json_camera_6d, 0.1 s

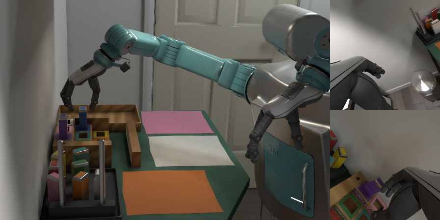R -241 -12 1419, -10 91 41, -96 3 -29, 43, tips 15 18 125, 21 76 125, 4 76 125. L 216 76 957, -4 95 32, 88 -12 45, 96, tips 15 12 123, 21 -106 124, 4 -106 125. Base. Camera 1416, 4 -95 -32
{"right": {"position": [-0.241, -0.012, 1.419], "rotation": [0.277, 0.420, -0.864, -0.956, 0.030, -0.292], "gripper": 0.043, "thumb": [0.015, 0.018, 0.125], "index": [0.021, 0.076, 0.125], "middle": [0.004, 0.076, 0.125]}, "left": {"position": [0.216, 0.076, 0.957], "rotation": [-0.467, -0.302, 0.831, 0.883, -0.119, 0.454], "gripper": 0.096, "thumb": [0.015, 0.012, 0.123], "index": [0.021, -0.106, 0.124], "middle": [0.004, -0.106, 0.125]}, "base": [0.000, 0.000, 0.000]}

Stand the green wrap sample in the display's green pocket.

{"right": {"position": [-0.236, -0.003, 1.386], "rotation": [0.315, 0.448, -0.837, -0.941, 0.033, -0.336], "gripper": 0.044, "thumb": [0.015, 0.017, 0.125], "index": [0.021, 0.076, 0.125], "middle": [0.004, 0.076, 0.125]}, "left": {"position": [0.216, 0.076, 0.957], "rotation": [-0.467, -0.302, 0.831, 0.883, -0.120, 0.453], "gripper": 0.096, "thumb": [0.015, 0.012, 0.123], "index": [0.021, -0.106, 0.124], "middle": [0.004, -0.106, 0.125]}, "base": [0.000, 0.000, 0.000]}
